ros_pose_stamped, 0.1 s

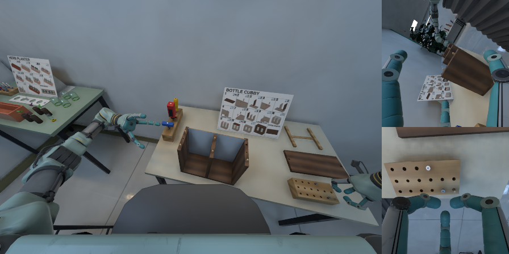R 247 -662 117, -1 0 -100, -67 -74 0, 19, tips 0 -17 133, 15 9 133, -16 9 133. L 479 195 282, -33 -94 0, -81 29 -50, 142, tips 0 82 146, 71 -41 146, -71 -41 147. Base. Head 0 49. Camera 103 -2 728, 66 0 -75, 0 -100 0
right_pose: {position: {x: 0.2475, y: -0.6618, z: 0.1166}, orientation: {x: -0.934, y: 0.358, z: 0.003, w: 0.000}}
right_gripper: {position: 0.0194}
right_thumb: {thumb_x: 0.0000, thumb_y: -0.0175, thumb_z: 0.1325}
right_index: {index_x: 0.0155, index_y: 0.0086, index_z: 0.1326}
right_middle: {middle_x: -0.0156, middle_y: 0.0088, middle_z: 0.1325}
left_pose: {position: {x: 0.4785, y: 0.1945, z: 0.2823}, orientation: {x: 0.245, y: -0.664, z: 0.545, w: 0.449}}
left_gripper: {position: 0.1421}
left_thumb: {thumb_x: 0.0000, thumb_y: 0.0823, thumb_z: 0.1463}
left_index: {index_x: 0.0714, index_y: -0.0410, index_z: 0.1464}
left_middle: {middle_x: -0.0710, middle_y: -0.0411, middle_z: 0.1467}
base: {forward: 0.0000, left: 0.0000, turn_left: 0.000}
head: {pan: 0.001, tilt: 0.851}

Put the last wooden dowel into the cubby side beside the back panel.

right_pose: {position: {x: 0.2430, y: -0.6837, z: 0.0824}, orientation: {x: -0.941, y: 0.339, z: -0.003, w: -0.002}}
right_gripper: {position: 0.0191}
right_thumb: {thumb_x: 0.0000, thumb_y: -0.0174, thumb_z: 0.1325}
right_index: {index_x: 0.0148, index_y: 0.0087, index_z: 0.1327}
right_middle: {middle_x: -0.0153, middle_y: 0.0094, middle_z: 0.1321}
left_pose: {position: {x: 0.4784, y: 0.1946, z: 0.2823}, orientation: {x: 0.244, y: -0.663, z: 0.546, w: 0.450}}
left_thumb: {thumb_x: 0.0000, thumb_y: 0.0822, thumb_z: 0.1464}
left_index: {index_x: 0.0713, index_y: -0.0409, index_z: 0.1465}
left_middle: {middle_x: -0.0706, middle_y: -0.0411, middle_z: 0.1466}
base: {forward: 0.0000, left: 0.0001, turn_left: 0.000}
